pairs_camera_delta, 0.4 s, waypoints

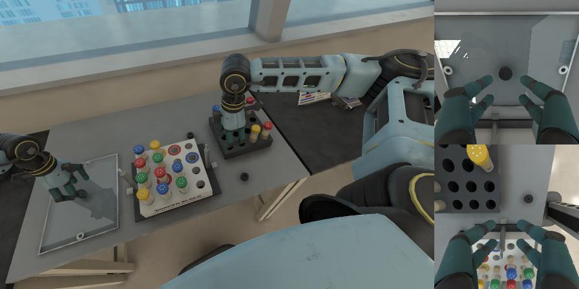R 38 -21 554, -1 59 81, 34 76 -56, 33, tips 18 -25 131, 19 24 131, -19 25 131, -19 -25 131. L -454 139 566, 0 59 81, -32 -77 56, 43, tips 19 29 131, 19 -30 131, -19 -30 131, -19 30 131. Base. Camera 607, 0 -59 -81

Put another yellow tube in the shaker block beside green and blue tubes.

R: position x=+87 y=-47 z=+60 rotation rx=+0.3 ry=+0.4 rz=-0.2 grip=+1 thumb thumb_x=+0 thumb_y=+0 thumb_z=+0 index index_x=+0 index_y=+0 index_z=+0 middle middle_x=+0 middle_y=+0 middle_z=+0 ring ring_x=+0 ring_y=+0 ring_z=+0 | L: position x=+0 y=+0 z=+0 rotation rx=+0.0 ry=+0.0 rz=+0.0 grip=+1 thumb thumb_x=+0 thumb_y=+0 thumb_z=+0 index index_x=+0 index_y=+0 index_z=+0 middle middle_x=+0 middle_y=+0 middle_z=+0 ring ring_x=+0 ring_y=+0 ring_z=+0 | base forward=+0 left=+0 turn_left=+0.0
